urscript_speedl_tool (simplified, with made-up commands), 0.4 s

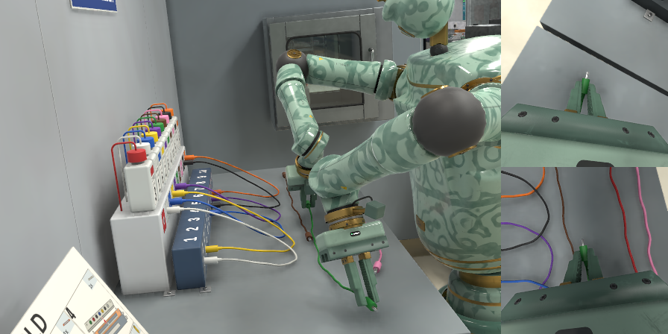R 107 467 1381, -3 87 50, 100 1 5, 12. L 154 468 856, 15 87 -47, -96 0 -29, 12. Base. Camera 504, -2 25 97, 100 9 0

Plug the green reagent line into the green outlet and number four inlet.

right: speedl(in_tool([0.074, -0.026, -0.127, 0.28, -0.02, -0.48]), a=5)
right: rq_move(255)
left: speedl(in_tool([0.014, 0.014, -0.162, -0.34, 0.00, 0.58]), a=5)
left: rq_move(255)
set_base([0.000, 0.000, 0.000])
